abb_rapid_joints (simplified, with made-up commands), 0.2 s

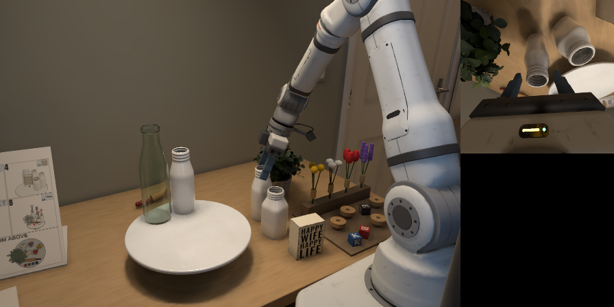R joints 12 25 115 31 37 -95, 557 -33 159, 17 29 -94, -85 52 0, 66. Torso joints 561. Base. Camera -209 559 591, 79 -49 -37, -53 -85 0
MoveAbsJ [11.9,24.7,115.3,31.4,37.5,-95.0], v10, fine, tool0;
g_MoveTo 66.0;
Set_torso [560.5];
Set_base [0.0,0.0,0.0];

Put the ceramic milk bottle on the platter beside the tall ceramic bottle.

g_MoveTo 35.0;
Set_base [0.2,0.0,0.0];
